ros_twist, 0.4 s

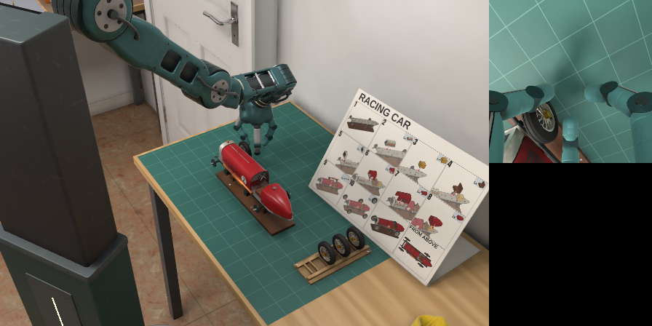R 540 -73 65, 0 0 -100, 0 -100 0, 38, tips 0 -29 151, 23 13 151, -24 14 151. Base. Camera -577 -641 997, 69 37 -62, 47 -88 -2

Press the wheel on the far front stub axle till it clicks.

twist: {linear: {x: -0.035, y: 0.021, z: 0.000}, angular: {x: 0.00, y: 0.00, z: 0.00}}
gripper: {position: 0.044}
thumb: {thumb_x: 0.000, thumb_y: -0.007, thumb_z: 0.004}
index: {index_x: 0.012, index_y: 0.006, index_z: 0.004}
middle: {middle_x: -0.012, middle_y: 0.008, middle_z: 0.005}
cmd_vel: {linear: {x: 0.000, y: 0.000}, angular: {z: 0.000}}
